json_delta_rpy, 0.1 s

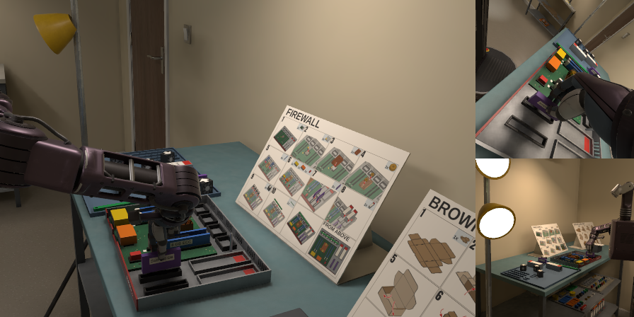R 234 -483 63, -1 0 -100, 46 89 0, 5, tips 13 30 104, 20 48 105, 6 48 105, -9 36 47, -18 35 43. Base. Camera -286 -1088 554, 73 59 -34, 64 -77 4

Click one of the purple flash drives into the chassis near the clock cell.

{"arm": {"position": {"x": -0.4, "y": 0.7, "z": -2.2}, "rotation": {"roll": -0.5, "pitch": 0.2, "yaw": 0.0}, "grip": 0.00}}
